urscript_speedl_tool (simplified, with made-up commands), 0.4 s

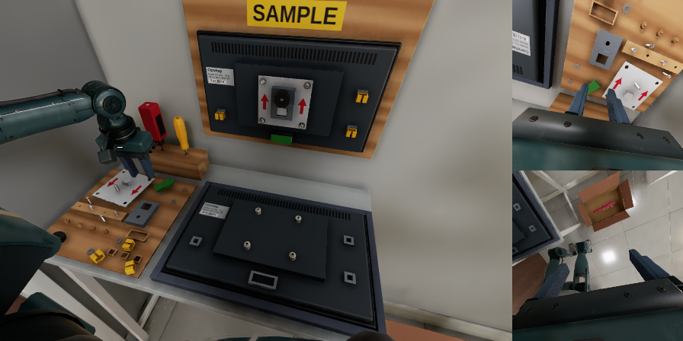R 409 214 35, 0 100 0, 91 0 -41, 110. L -294 416 468, 2 100 9, -99 1 14, 34. Base. Head 24 41. Camera 531, 0 66 75, 100 0 0

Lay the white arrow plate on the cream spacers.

right: speedl(in_tool([0.000, 0.000, 0.000, 0.00, 0.00, 0.00]), a=5)
right: rq_move(0)
left: speedl(in_tool([-0.078, 0.205, 0.074, 0.03, 0.20, 0.47]), a=5)
left: rq_move(176)
set_base([0.000, 0.000, 0.000])
set_head([0.00, 0.00])
